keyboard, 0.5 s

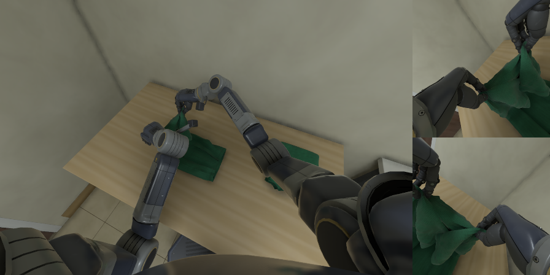R -113 557 513, -28 96 1, -89 -26 37, 0, tips 15 38 124, 21 50 126, 4 49 126, -13 47 121, -28 49 109. L -189 556 362, -17 97 18, 66 25 -71, 0, tips 17 -38 124, 22 -53 127, 9 -52 127, -13 -47 121, -28 -49 109. Base. Camera 1547, 0 83 55, 100 0 0

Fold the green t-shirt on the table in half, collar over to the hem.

R> d40 f7 s18 i2 j4 L> d40 f7 s18 i1 j3 x1
